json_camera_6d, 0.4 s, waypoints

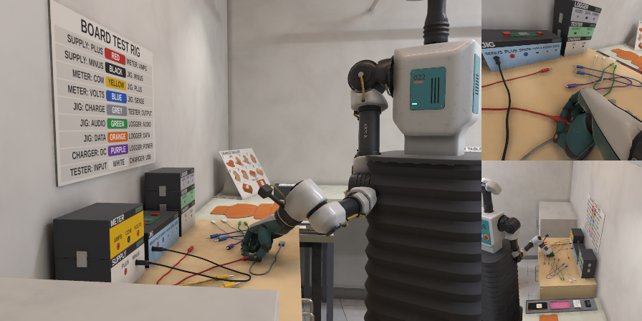R 18 251 1007, -39 91 -13, -46 -7 89, 0, tips 18 35 106, 19 55 108, 7 45 63, -10 43 57, -22 42 51. Base. Camera 1198, -1 -100 -8
{"arm": {"position": [0.018, 0.251, 1.007], "rotation": [-0.799, -0.405, -0.445, -0.458, -0.070, 0.886], "gripper": 0.000, "thumb": [0.018, 0.035, 0.106], "index": [0.019, 0.055, 0.108], "middle": [0.007, 0.045, 0.063], "ring": [-0.010, 0.043, 0.057], "little": [-0.022, 0.042, 0.051]}, "base": [0.000, 0.000, 0.000]}

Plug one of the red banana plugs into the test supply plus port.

{"arm": {"position": [0.019, 0.253, 1.008], "rotation": [-0.799, -0.401, -0.448, -0.461, -0.069, 0.885], "gripper": 0.010, "thumb": [0.018, 0.027, 0.106], "index": [0.018, 0.064, 0.108], "middle": [0.007, 0.044, 0.066], "ring": [-0.010, 0.043, 0.058], "little": [-0.021, 0.041, 0.052]}, "base": [0.000, 0.000, 0.000]}
